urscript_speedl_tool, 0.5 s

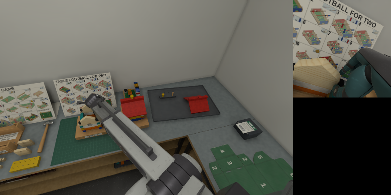R -365 759 640, -21 98 4, -2 -5 100, 11, tips 15 26 122, 15 68 123, 6 37 87, -9 31 78, -18 32 70. Base. Head -36 46. Camera 912, 0 72 69, 100 0 0

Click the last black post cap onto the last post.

speedl(in_tool([-0.014, -0.014, 0.004, 0.00, 0.00, 0.00]), a=5)
rq_move(226)
set_thumb([0.000, -0.003, 0.000])
set_index([0.000, 0.000, 0.000])
set_middle([0.000, 0.000, 0.000])
set_ring([0.000, 0.000, 0.000])
set_little([0.000, 0.000, 0.000])
set_base([0.000, 0.000, 0.000])
set_head([0.00, 0.00])
